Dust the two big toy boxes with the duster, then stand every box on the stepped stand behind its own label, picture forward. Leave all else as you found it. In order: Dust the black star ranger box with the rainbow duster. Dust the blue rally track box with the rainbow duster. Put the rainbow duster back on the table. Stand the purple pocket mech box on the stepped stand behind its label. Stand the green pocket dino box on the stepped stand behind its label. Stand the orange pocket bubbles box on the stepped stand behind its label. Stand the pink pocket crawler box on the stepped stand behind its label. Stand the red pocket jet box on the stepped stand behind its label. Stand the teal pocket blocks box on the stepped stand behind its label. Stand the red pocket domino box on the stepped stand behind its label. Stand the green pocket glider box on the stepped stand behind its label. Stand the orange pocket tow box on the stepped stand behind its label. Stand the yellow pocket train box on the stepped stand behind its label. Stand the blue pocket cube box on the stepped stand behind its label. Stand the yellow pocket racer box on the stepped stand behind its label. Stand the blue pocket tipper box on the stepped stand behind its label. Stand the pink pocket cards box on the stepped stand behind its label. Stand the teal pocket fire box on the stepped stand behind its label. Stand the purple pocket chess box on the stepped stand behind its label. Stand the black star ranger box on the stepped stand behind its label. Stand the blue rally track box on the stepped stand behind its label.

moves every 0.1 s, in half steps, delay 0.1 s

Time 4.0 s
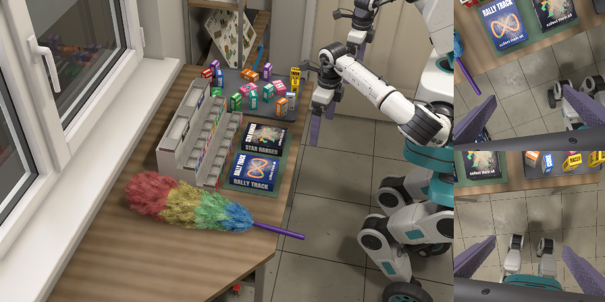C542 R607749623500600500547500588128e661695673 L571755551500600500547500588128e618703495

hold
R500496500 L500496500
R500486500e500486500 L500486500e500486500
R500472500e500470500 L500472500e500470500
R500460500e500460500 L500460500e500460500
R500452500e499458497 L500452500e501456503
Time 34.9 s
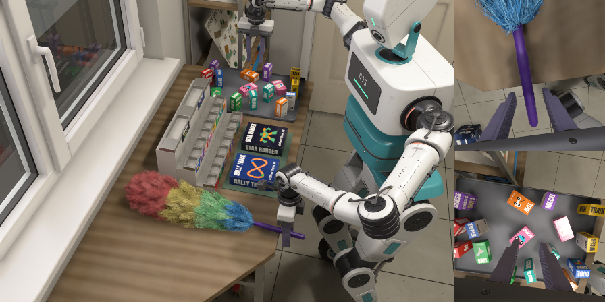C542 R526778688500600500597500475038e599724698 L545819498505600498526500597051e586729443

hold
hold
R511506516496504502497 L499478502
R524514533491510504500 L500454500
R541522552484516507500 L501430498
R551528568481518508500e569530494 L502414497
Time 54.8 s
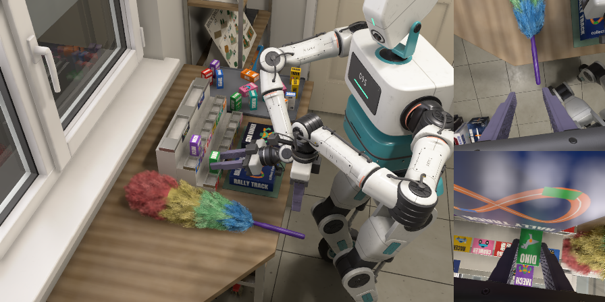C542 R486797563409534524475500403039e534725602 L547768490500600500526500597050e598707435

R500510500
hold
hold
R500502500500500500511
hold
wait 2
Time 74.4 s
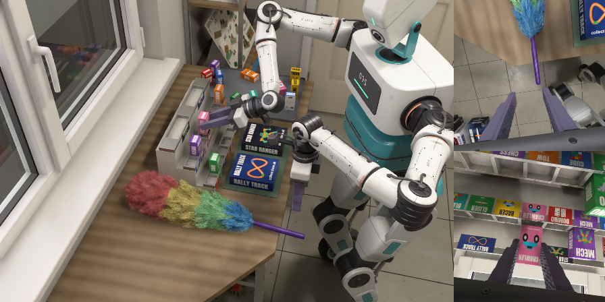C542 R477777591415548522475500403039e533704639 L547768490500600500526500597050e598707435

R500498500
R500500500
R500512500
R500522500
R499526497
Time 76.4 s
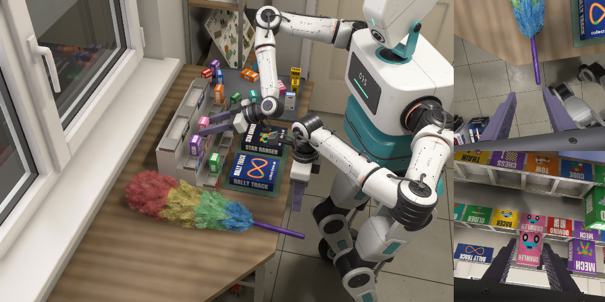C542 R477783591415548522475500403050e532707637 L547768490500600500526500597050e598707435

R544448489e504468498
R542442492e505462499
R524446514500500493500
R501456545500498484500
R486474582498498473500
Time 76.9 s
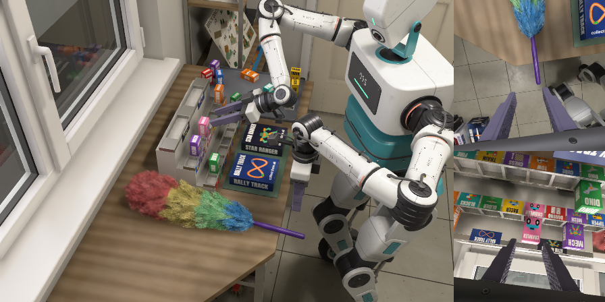C542 R487771589416549522475500403050e534699640 L547768490500600500526500597050e598707435

R481490610495496465500e573478635
R480498619496494460500e586490633
R482498620496494460500
R481498621496494460500e579530594
R483498622496492460500
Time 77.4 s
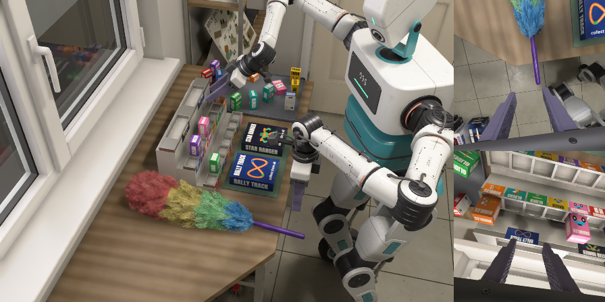C542 R482766615433572517479505402050e553695673 L547768490500600500526500597050e598707435

R483498622496492460500
R482496620496492460500
R484496621494492459500
R485496619493492461500
R487498607494492466500
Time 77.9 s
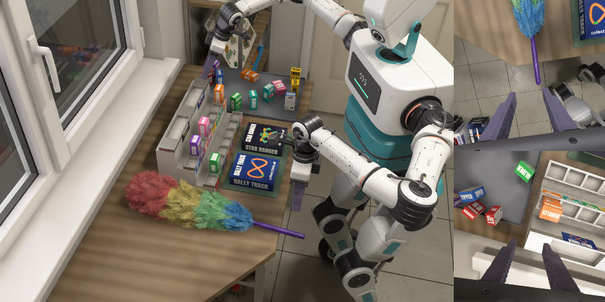C542 R477765651468594508489505401050e564700684 L547768490500600500526500597050e598707435

R488498593497492470500e461490465
R489508584497494475500e450492456
R490534571496494479500e446510454
R492562560497496482500e445534451
R494586538500498488500
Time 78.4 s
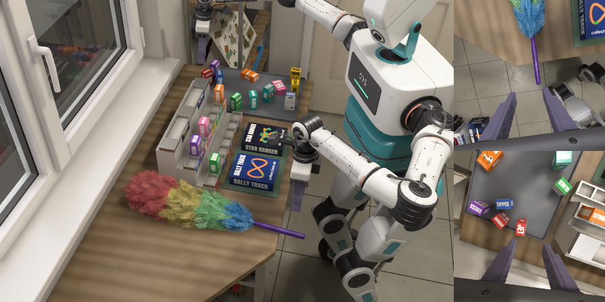C542 R474768676495600500497500400050e552700674 L547768490500600500526500597050e598707435

R496600519
R499586509
R500558504
R499528502
R498508499500500500500
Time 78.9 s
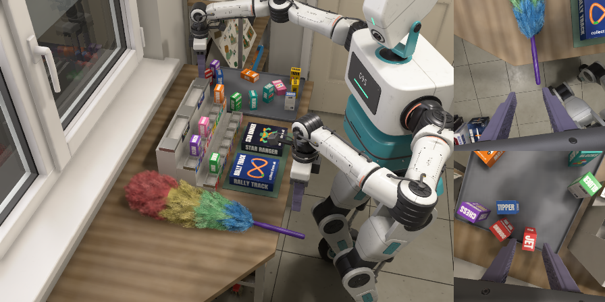C542 R473789681500600500498500400050e546711669 L547768490500600500526500597050e598707435

hold
hold
R499514502500500500484
R499528502
R500538500500502500500
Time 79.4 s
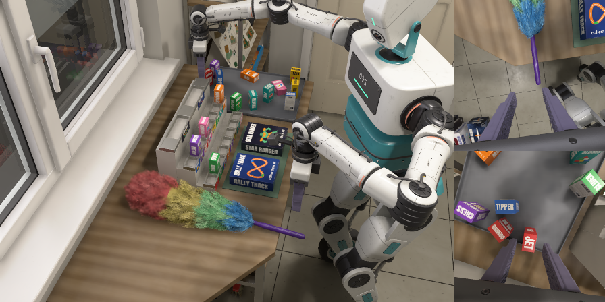C542 R473792681500600500498500400050e546713668 L547768490500600500526500597050e598707435

R500542500
R500538500
R500528500500502500500
R500514500
hold
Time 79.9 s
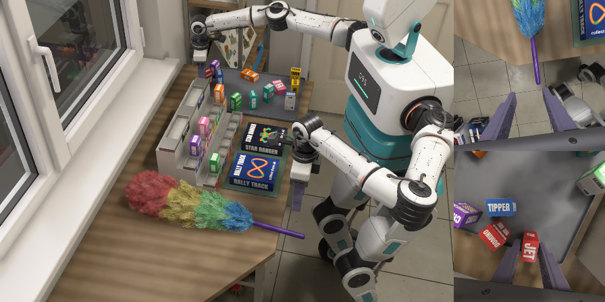C542 R473802681501600500496500400034e544718666 L547768490500600500526500597050e598707435

hold
hold
R500500500500500500497
R500500500500500500496
hold
R500500500500500500497
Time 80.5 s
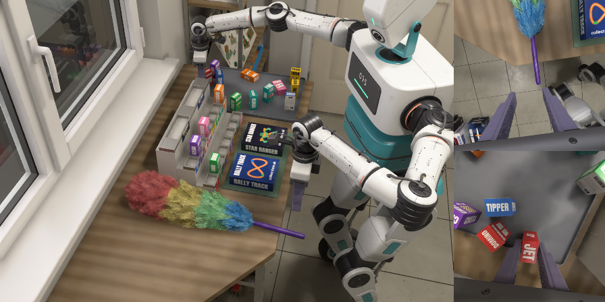C542 R473802681500600500496500400030e544718666 L547768490500600500526500597050e598707435

hold
R500500500500500500497
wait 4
R500476500
R500450500
R500422500
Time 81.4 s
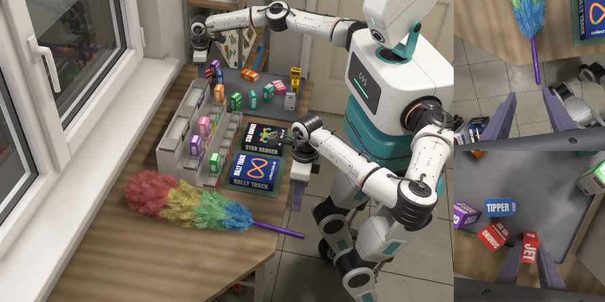C542 R473801681500600500496500400027e545717666 L547768490500600500526500597050e598707435

R502410501
R500422500
R500446500
R500472500
hold
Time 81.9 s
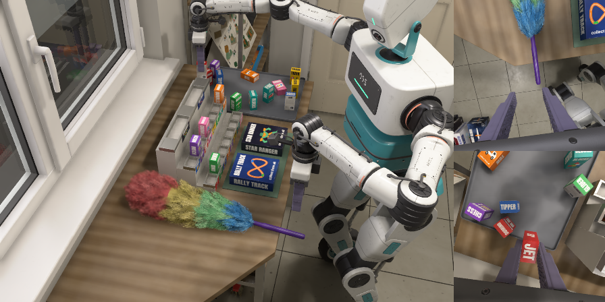C542 R473781681500600500496500400027e547708669 L547768490500600500526500597050e598707435

hold
hold
hold
R500476500
R500446500
R501414498
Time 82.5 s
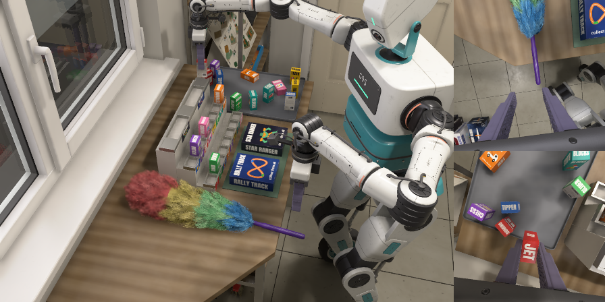C542 R473779681500600500496500400027e547707669 L547768490500600500526500597050e598707435

R500394496
R504386486500506500500
R509392470500512500500
R517422440500524500500e521452508
R526458410501534498500
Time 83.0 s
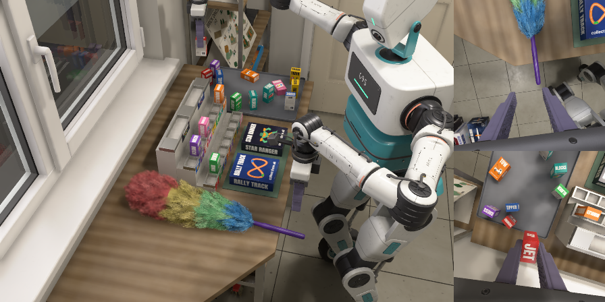C542 R474751678500600500492500400027e547696665 L547768490500600500526500597050e598707435

R533492394501542498500
R533512382498546499500
R531520379498548499500
R527520376498550499500e499486490
R526522375498550499500
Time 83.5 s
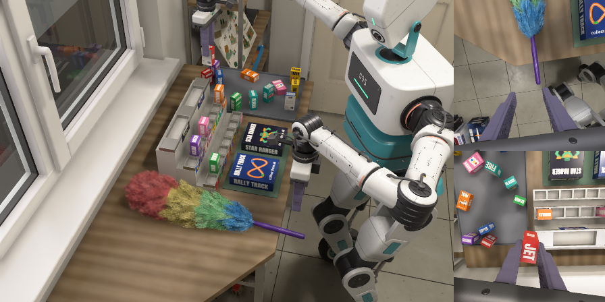C542 R481747653500600501458501409027e553690670 L547768490500600500526500597050e598707435

R523522376497548501500
R518522376497548501500
R513520377498548499500
R509522375498548499500
R507522376498550499500
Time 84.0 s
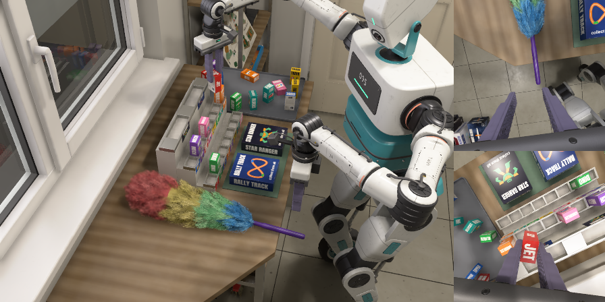C542 R488753616500600501420500441027e547686661 L547768490500600500526500597050e598707435

R504522377498550499500e468488418
R497520377499548502500
R492520377499548502500
R491522378497548501500
R486526380497548501500
